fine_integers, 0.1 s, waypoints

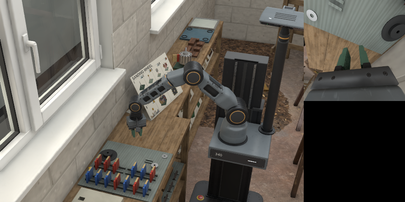R 198 -495 134, -1 0 -100, 60 -80 -1, 26. Base. Camera 1845 146 1437, -80 -27 -53, -32 95 0
19847,-49527,13355,-29779,-9834,69,2619,0,0,0

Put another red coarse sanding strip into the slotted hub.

31178,-52631,10663,-31274,-3510,0,2619,39,0,8
